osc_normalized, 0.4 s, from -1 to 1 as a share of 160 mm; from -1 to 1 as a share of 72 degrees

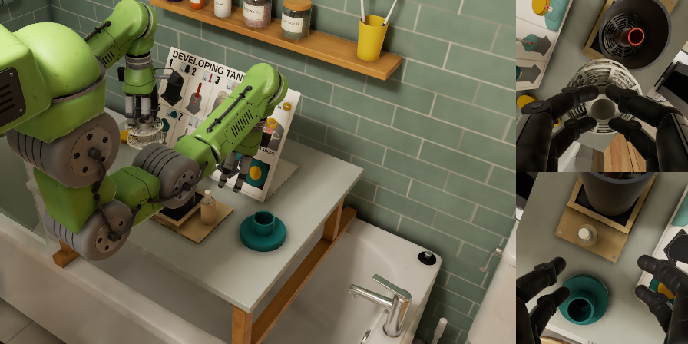R 542 -173 150, -11 23 -97, 90 44 1, 74, tips 18 -45 147, 18 45 147, -18 45 147, -18 -45 147. L 505 61 227, 0 0 -100, -89 -45 0, 5, tips 20 10 143, 18 -11 144, -18 -13 144, -18 15 144. Base. Camera -314 -737 973, 68 39 -62, 53 -85 5

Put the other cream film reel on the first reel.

[0.007, -0.402, -0.237, -0.099, -0.091, 0.404, -0.18, 0.000, 0.000, 0.000, 0.000, 0.000, 0.000, 0.000, 0.000, 0.000, 0.000, 0.000, 0.000, -0.051, -0.448, -0.073, 0.002, -0.002, -0.081, 1.00, 0.000, 0.000, 0.000, 0.000, 0.000, 0.000, 0.000, 0.000, 0.000, 0.000, 0.000, 0.000, 0.000, 0.000, 0.000]
